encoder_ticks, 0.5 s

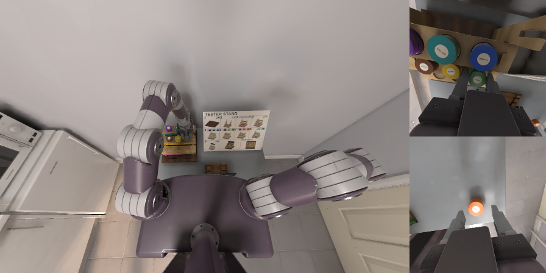R joints 74 38 64 100 -1 -22 -75, 112 -359 55, 1 0 -100, 3 -100 0, 62. L joints -10 47 25 88 -1 21 13, 458 116 144, -1 1 -100, 3 -100 -1, 40. Torso joints 861. Base. Head 0 60. Camera 9 -2 920, 50 0 -87, 0 -100 0
2890,2483,2772,3190,2032,1793,1200,62,1929,2581,2331,3048,2038,2284,2198,40,861,0,0,2048,2049,2730

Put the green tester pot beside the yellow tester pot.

2890,2483,2772,3190,2031,1793,1200,62,1930,2590,2335,3043,2038,2275,2197,34,861,0,0,2048,2048,2730
